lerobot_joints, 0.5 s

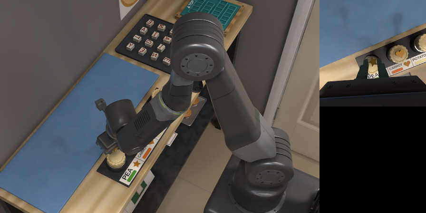R joints -25 35 114 -30 22 70, 485 88 79, 26 -9 -96, -32 -95 0, 22. Torso joints 508. Base. Camera 13 663 1226, 29 -54 -79, -88 -48 0
{"j1.pos": -24.8, "j2.pos": 34.7, "j3.pos": 113.8, "j4.pos": -30.3, "j5.pos": 22.4, "j6.pos": 70.5, "grip.pos": 20, "t1.pos": 507.8, "forward.pos": 0.0, "left.pos": 0.0, "turn_left.pos": 0.0}

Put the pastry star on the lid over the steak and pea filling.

{"j1.pos": -27.1, "j2.pos": 35.2, "j3.pos": 116.2, "j4.pos": -34.5, "j5.pos": 20.6, "j6.pos": 77.1, "grip.pos": 19, "t1.pos": 507.8, "forward.pos": 0.0, "left.pos": 0.0, "turn_left.pos": 0.0}
